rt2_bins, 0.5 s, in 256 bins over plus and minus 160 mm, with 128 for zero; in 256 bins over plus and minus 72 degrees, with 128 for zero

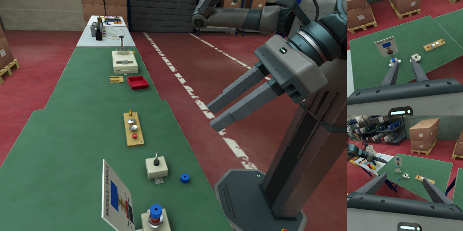R 468 -23 466, 47 71 -53, 66 -68 -33, 128. L 529 430 296, 63 -10 -77, -5 -99 9, 45. Camera 632 749 496, -5 -84 -54, -100 1 6

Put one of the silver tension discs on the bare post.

0 128 128 128 128 128 128 0 174 60 90 130 131 123 166
